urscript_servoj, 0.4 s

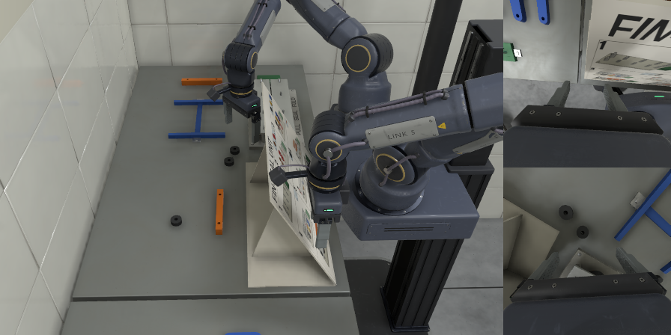R joints 38 54 61 117 -74 70 28, 397 -159 929, 0 0 -100, 62 -79 0, 110. L joints -48 -22 -55 132 -42 66 14, 253 327 1043, 0 0 -100, 0 -100 0, 65. Torso joints 581. Base. Camera 405 976 1759, -2 -76 -65, -100 3 0
servoj([0.6580, 0.9416, 1.0603, 2.0445, -1.2946, 1.2151, 0.4816]) # right
rq_move(0) # right
servoj([-0.8351, -0.3834, -0.9594, 2.3029, -0.7346, 1.1511, 0.2482]) # left
rq_move(105) # left
set_torso([0.581])
set_base([0.000, 0.000, 0.0000])

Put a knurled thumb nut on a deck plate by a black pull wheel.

servoj([0.5548, 1.0169, 1.0180, 1.9517, -1.3217, 1.2339, 0.3973]) # right
servoj([-0.8341, -0.3852, -0.9578, 2.3037, -0.7349, 1.1525, 0.2485]) # left
set_base([0.000, 0.000, -0.0001])
